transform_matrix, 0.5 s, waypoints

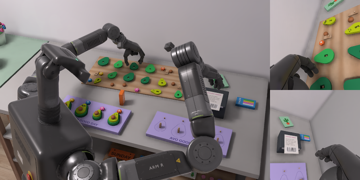R 570 -127 277, 0 0 -100, 100 0 0, 96, tips 15 -12 123, 21 106 124, 4 106 125, -13 107 122, -28 104 102. L 653 444 48, 0 0 -100, -95 30 0, 52, tips 15 -13 124, 24 -80 125, 6 -80 125, -10 -40 66, -21 -39 60. Base. Camera -122 -769 1034, 42 65 -63, 83 -56 -3
right matrix: 0.000 1.000 -0.002 0.570 1.000 0.000 -0.002 -0.127 -0.002 -0.002 -1.000 0.277; gripper: 0.096; thumb: 0.015 -0.012 0.123; index: 0.021 0.106 0.124; middle: 0.004 0.106 0.125; ring: -0.013 0.107 0.122; little: -0.028 0.104 0.102
left matrix: -0.304 -0.953 -0.005 0.653 -0.953 0.304 0.000 0.444 0.001 0.005 -1.000 0.048; gripper: 0.052; thumb: 0.015 -0.013 0.124; index: 0.024 -0.080 0.125; middle: 0.006 -0.080 0.125; ring: -0.010 -0.040 0.066; little: -0.021 -0.039 0.060
base: 0.000 0.000 0.000

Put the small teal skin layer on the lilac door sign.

right matrix: 0.000 1.000 -0.001 0.570 1.000 0.000 -0.001 -0.127 -0.001 -0.001 -1.000 0.277
left matrix: -0.295 -0.955 -0.006 0.653 -0.955 0.295 -0.001 0.444 0.003 0.005 -1.000 0.023; thumb: 0.015 -0.014 0.124; middle: 0.006 -0.080 0.126
